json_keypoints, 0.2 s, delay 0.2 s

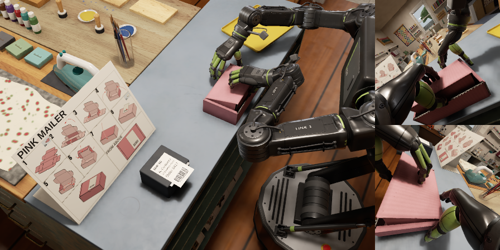R 492 -123 911, -9 16 -98, 66 75 6, 96, tips 15 -13 123, 20 97 126, 4 106 125, -13 107 122, -28 101 104. L 423 -31 949, 31 -12 -94, -92 23 -33, 52, tips 15 -14 124, 21 -79 125, 4 -82 125, -12 -78 122, -27 -77 109. Base. Camera 341 941 1955, 18 -59 -79, -96 -28 -1
{"right": {"points": [503.2, -141.8, 1028.7, 453.6, -165.8, 907.4, 530.6, -79.3, 914.2], "thumb": [14.9, -12.6, 122.9], "index": [20.5, 97.3, 126.4], "middle": [3.9, 106.1, 125.4], "ring": [-12.7, 106.5, 121.9], "little": [-27.5, 101.5, 103.8]}, "left": {"points": [386.0, -16.0, 1062.7, 390.0, -22.7, 937.6, 455.8, -38.9, 961.2], "thumb": [15.0, -13.7, 123.9], "index": [21.2, -78.7, 125.4], "middle": [4.1, -82.3, 125.2], "ring": [-12.4, -77.7, 121.7], "little": [-27.2, -77.0, 109.4]}, "base": [0.0, 0.0, 0.000]}

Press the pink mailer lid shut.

{"right": {"points": [502.9, -141.5, 1028.6, 453.3, -165.7, 907.3, 530.2, -79.1, 914.1], "thumb": [15.0, -12.6, 123.1], "index": [20.7, 95.2, 127.0], "middle": [4.0, 106.3, 125.4], "ring": [-12.7, 106.7, 121.9], "little": [-28.4, 104.4, 101.9]}, "left": {"points": [397.7, -16.5, 1063.3, 385.4, -19.2, 938.0, 456.6, -41.5, 954.8], "thumb": [15.0, -9.9, 124.2], "index": [21.2, -81.8, 125.4], "middle": [3.8, -85.3, 125.1], "ring": [-12.4, -80.6, 121.6], "little": [-27.2, -80.0, 109.4]}}
